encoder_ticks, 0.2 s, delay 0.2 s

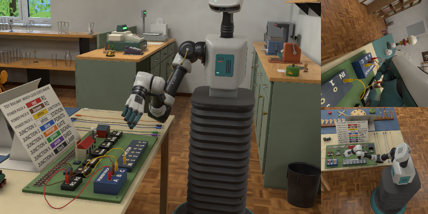R joints 24 21 115 13 -84 -23, 548 -351 929, 26 -39 -88, 92 37 11, 11, tips 17 28 106, 18 66 107, 6 43 74, -10 40 66, -21 39 59. Torso joints 294. Base. Camera 1941 48 1416, -95 -18 -26, -20 98 2
2322,2288,3358,2198,1092,1789,11,17,28,106,18,66,107,6,43,74,-10,40,66,-21,39,59,294,0,0,2048

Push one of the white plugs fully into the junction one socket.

2332,2440,3329,2429,1084,1995,9,17,31,106,18,63,107,6,43,73,-10,41,66,-21,39,58,294,0,0,2048
